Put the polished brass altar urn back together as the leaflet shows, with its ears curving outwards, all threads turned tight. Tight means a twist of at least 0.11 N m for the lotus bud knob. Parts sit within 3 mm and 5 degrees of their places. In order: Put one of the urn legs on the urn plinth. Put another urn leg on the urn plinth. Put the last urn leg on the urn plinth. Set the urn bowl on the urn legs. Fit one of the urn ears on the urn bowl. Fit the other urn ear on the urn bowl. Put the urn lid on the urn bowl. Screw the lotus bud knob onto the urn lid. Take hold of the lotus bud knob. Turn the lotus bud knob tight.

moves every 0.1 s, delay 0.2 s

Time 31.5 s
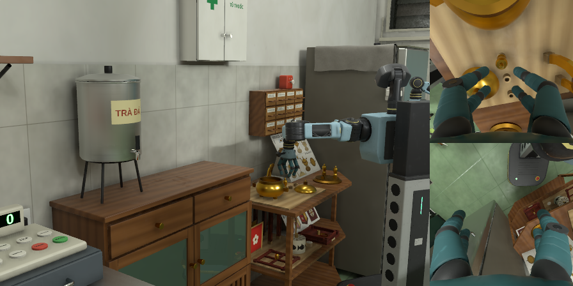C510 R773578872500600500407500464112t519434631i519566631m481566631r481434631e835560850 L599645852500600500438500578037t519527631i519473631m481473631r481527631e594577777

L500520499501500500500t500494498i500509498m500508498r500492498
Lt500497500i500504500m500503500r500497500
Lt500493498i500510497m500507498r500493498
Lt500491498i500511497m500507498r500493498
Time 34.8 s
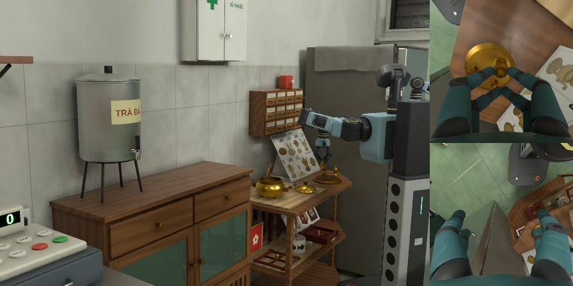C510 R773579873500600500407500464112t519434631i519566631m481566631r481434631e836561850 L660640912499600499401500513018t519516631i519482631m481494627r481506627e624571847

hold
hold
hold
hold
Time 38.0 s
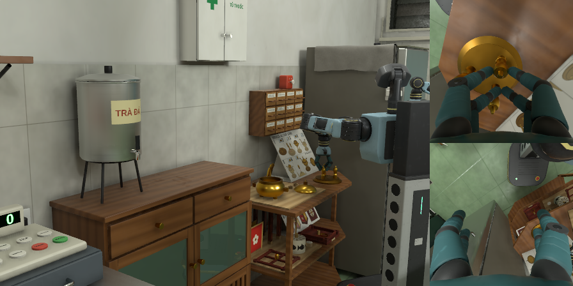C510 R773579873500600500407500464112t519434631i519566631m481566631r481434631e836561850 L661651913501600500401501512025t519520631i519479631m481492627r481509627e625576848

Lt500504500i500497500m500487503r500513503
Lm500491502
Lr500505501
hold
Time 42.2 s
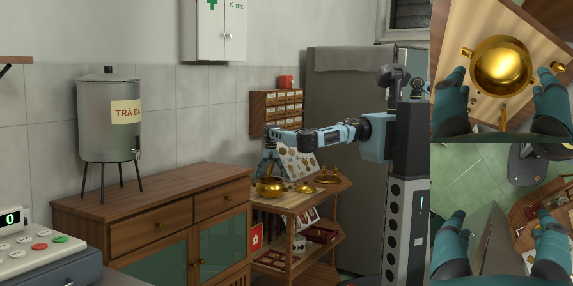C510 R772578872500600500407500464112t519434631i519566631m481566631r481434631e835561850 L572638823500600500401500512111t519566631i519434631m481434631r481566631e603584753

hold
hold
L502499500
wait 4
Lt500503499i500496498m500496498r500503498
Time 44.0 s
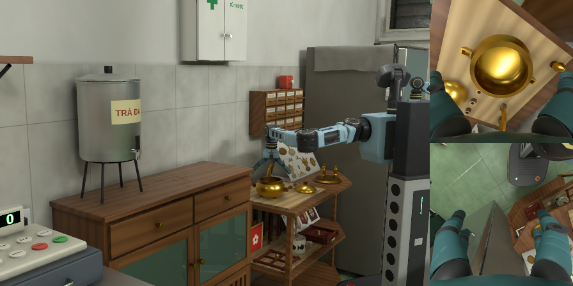C510 R772578872500600500407500464112t519434631i519566631m481566631r481434631e835561850 L572638823500600500401500512111t519592615i519407614m481406613r481592615e603584753

L501522500t500489506i500512508m500512507
L501516499t500492505i500510507m500511507r500491505
L501509499t500487508i500511507m500511507r500492504
Li500515507m500512508r500485508
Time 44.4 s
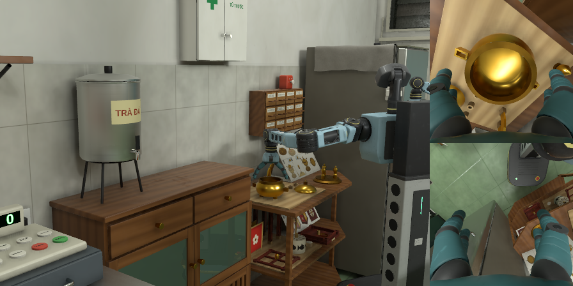C510 R772578872500600500407500464112t519434631i519566631m481566631r481434631e835561850 L572645823500600500401500511111t519579623i519420623m481419622r481580623e603585754

Lt500487504i500515505m500513506r500487506
Lt500494502m500512504r500489505
Lt500501500i500498499m500502500r500499500
Lt500490504i500514505m500516505r500487504
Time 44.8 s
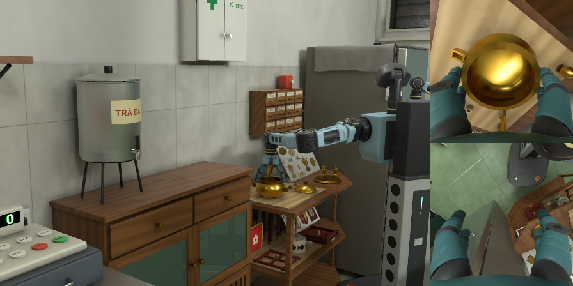C510 R772578872500600500407500464112t519434631i519566631m481566631r481434631e835561850 L572646823500600500401500511111t519567630i519432629m481431630r481568630e603585754

Lt500477506i500532507m500534507r500469506
L501498500t500467506i500547505m500548505r500455505
L504489503500502500500
L510478509500504500500
L521468520500508500500
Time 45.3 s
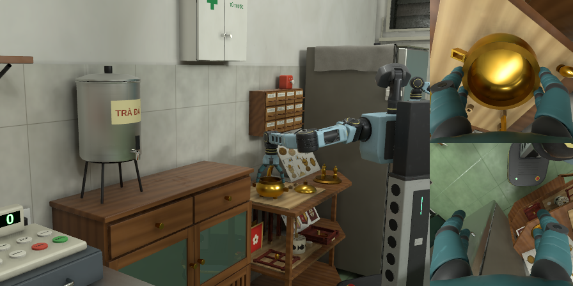C510 R773578872500600500407500464112t519434631i519566631m481566631r481434631e835561850 L572646823500600500401500511111t519566631i519434630m481434630r481565631e603585754

L532464531501512501500
L542463540500516501500
L546466544500518500500
L549470547500520500500
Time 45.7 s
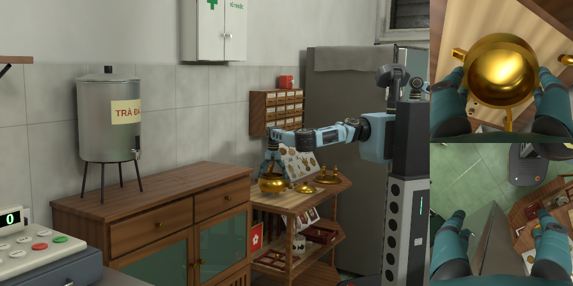C510 R772578872500600500407500464112t519434631i519566631m481566631r481434631e835561850 L578638830500600500402500520111t519565631i519434630m481434630r481565631e600583758

L550474548500521499500
L551477548501522499500
L552478548501522499500
L552479548501522500500e491476553
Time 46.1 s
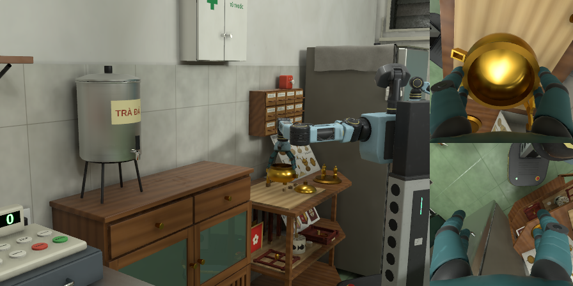C510 R772578872500600500407500464112t519434631i519566631m481566631r481434631e835561850 L593630844500600499409500540111t519565631i519434630m481434630r481565631e595577770

L552480549500522500500e495472559
L552480549500522500500
L552481549501522500500
L553482549501522500500
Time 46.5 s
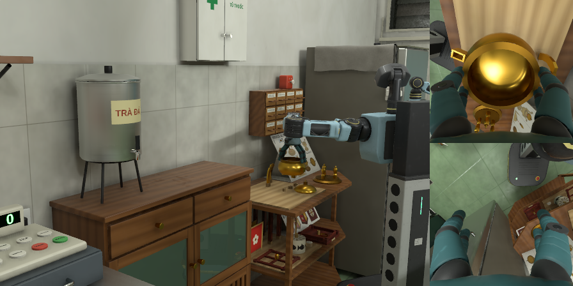C510 R772578872500600500407500464112t519434631i519566631m481566631r481434631e835561850 L609625860500600499421500561111t519565631i519434630m481434630r481565631e593569788

L553484548501522499500
L554485549501521499500
L554486549501521499500e524483562
L554488549501520500500e529485561
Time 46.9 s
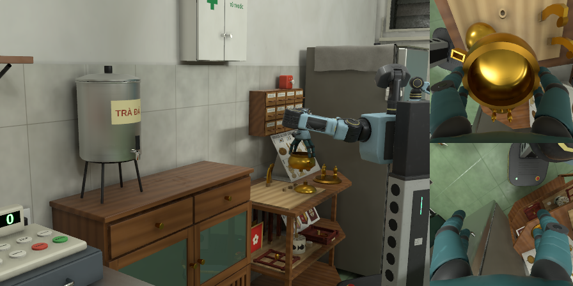C510 R772578872500600500407500464112t519434631i519566631m481566631r481434631e835561850 L625620875499600499438501578111t519565631i519434630m481434630r481565631e596562807

L554489549501520499500r501458504e533489559
L554491549502519499500e537493557
L553493549502518499500e542497556
L553495549502517500500e546499552
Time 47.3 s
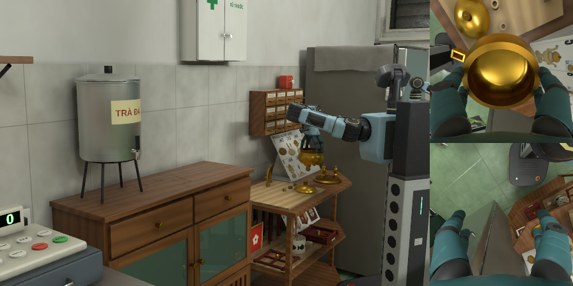C510 R772578873500600500407500464112t519434631i519566631m481566631r481434631e836561850 L642618891500600498456501590111t519565631i519434630m481434630r481565631e606559827

L553498548502517500500e550503549
L550501545502516500500e550508544
L545504540502514499500e547511537
L533510529501510499500e538510527
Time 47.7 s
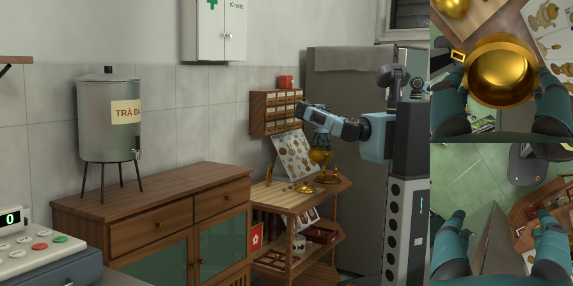C510 R773579873500600500407500464112t519434631i519566631m481566631r481434631e835561850 L658617906500600498474501597111t519565631i519434630m481434630r481565631e621559842

L521514519501507500500
L510511509
L504505504502502500500
hold
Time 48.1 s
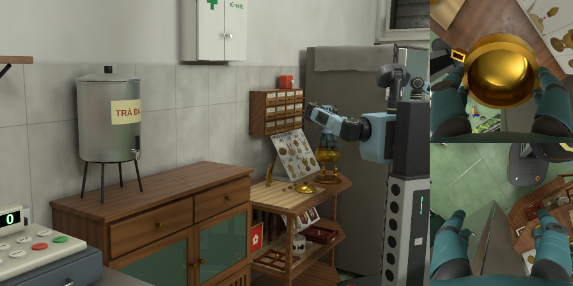C510 R773579873500600500407500464112t519434631i519566631m481566631r481434631e836561850 L669622915500600498486502599111t519565631i519434630m481434630r481565631e631563850

Lt499469505i501545504m501546504r501459504
hold
hold
hold
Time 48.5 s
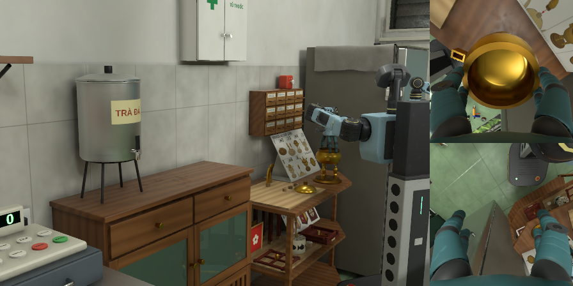C510 R773579873500600500407500464112t519434631i519566631m481566631r481434631e836561850 L670623916500600500487500599111t519565631i519434630m481434630r481565631e632563850

hold
L498496497
hold
Li501546504m501547504r501459504
hold
Li501546504m501547504r501459504
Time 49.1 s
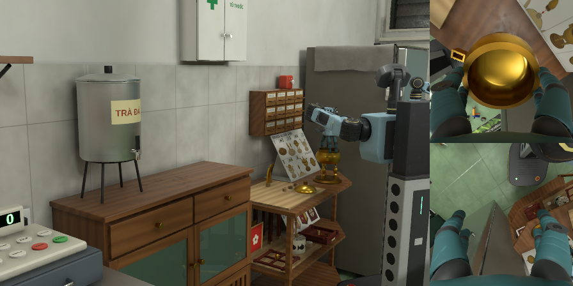C510 R773579873500600500407500464112t519434631i519566631m481566631r481434631e836561850 L669623916500600500487500599111t519565631i519434630m481434630r481565631e631563849

Li501546504m501546504r501459504
Li501546504m501546504r501459504
Li501546504m501546504r501459504
L500497498i501546504m501547504r501460504
L500499498i501546504m501547504r501460504
L500502498i501546504m501546504r501460504
L500503498i501546504m501546504r501460504
L499504498i501546504m501546504r501460504
L499504498i501546504m501546504r501460504
L499504498i501546504m501546504r501460504
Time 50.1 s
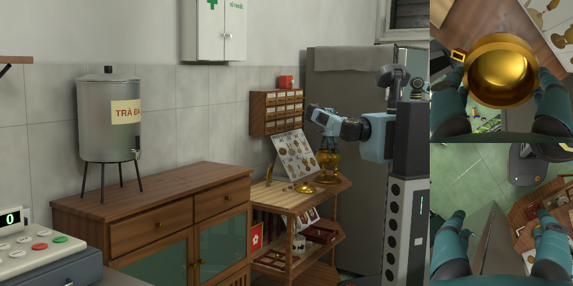C510 R773579873500600500407500464112t519434631i519566631m481566631r481434631e836561850 L669625916500600500487500599111t519565631i519434630m481434630r481565631e631564850

L500504498i501546504m501546504r501460504
L500504498i501546504m501546504r501460504
L500504498i501546504m501546504r502460504
Li502546504m502546504r502460504
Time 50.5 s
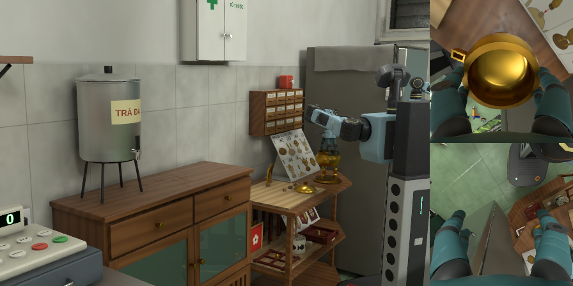C510 R773579873500600500407500464112t519434631i519566631m481566631r481434631e836561850 L669627916500600500487500599111t519565631i519434630m481434630r481565631e631565850

Li502546504m502546504r502460504
Li502546504m502546504r502460504
Li502546504m502546504r502460504
Lt498468505i502546504m502546504r502460504
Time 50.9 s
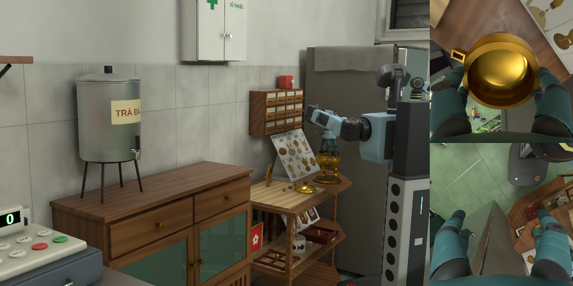C510 R773579873500600500407500464112t519434631i519566631m481566631r481434631e835561850 L669628916500600500486500599111t518565631i519434630m481434630r481565631e631565850

Li502546504m502546504r502460504
L500497499i502546504m502546504r502460504
Lt499468505i502546504m502546504r502460504
Li502546504m502546504r502460504
Li502546504m502547504r502460504
L500496498i502546504m502547504r502460504
Li502546504m502546504r502460504
Li502546504m502546504r502460504
Li502546504m502546504r502461504
L499499498t499471505i501541505m501542505r501464505
Lt499487504i501518505m501518505r501484504
Lt500501500i500499500m500499500r500501500
Lt500503500i500498500m500498500r500503500
Lt500504498i500496498m500496498r500504498
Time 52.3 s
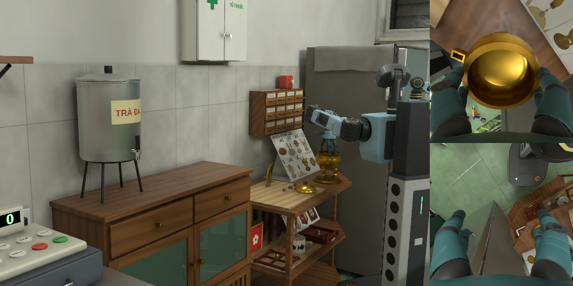C510 R773579873500600500407500464112t519434631i519566631m481566631r481434631e836561850 L669628916500600500487500599111t519567630i519432630m481432630r481567630e631565850

Lt500511493i500489493m500489493r500512493
L500500499t500512491i500489493r500512492
Lt500507495i500493496m500493496r500508495
hold
Lt500499501
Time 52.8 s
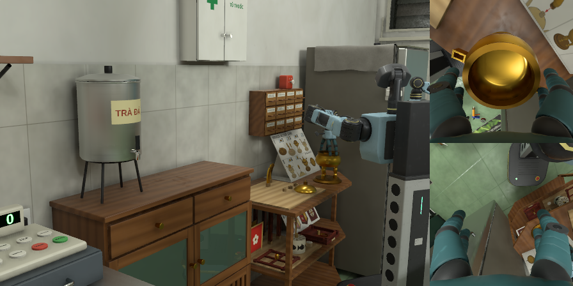C510 R773579872500600500407500464112t519434631i519566631m481566631r481434631e835561850 L669628916500600500487500599111t519578623i519423624m481422624r481577624e631565850

Lm500501500
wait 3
Lt500498502i500504503m500502502r500497502
L497492497501499499500t500488507i500514507m500511507r500488507
L494482495501498499500t500488507i500514507m500512507r500488507
L482476487502495498500t500487505i500514505m500513505r500488506
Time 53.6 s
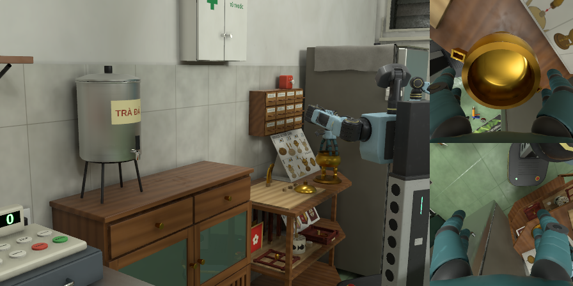C510 R773579873500600500407500464112t519434631i519566631m481566631r481434631e835561850 L669628916500600500487500599111t519577625i519423625m481423625r481577624e631565850

L467476478504490496500t500488502i500510502m500512503r500489503
L452482469506486495500t500487500i500513500m500511501r500490501
L443489463507483493500t500488500i500512500m500513500r500487500
L439496459506482493500t500489500i500511500m500511500r500488500
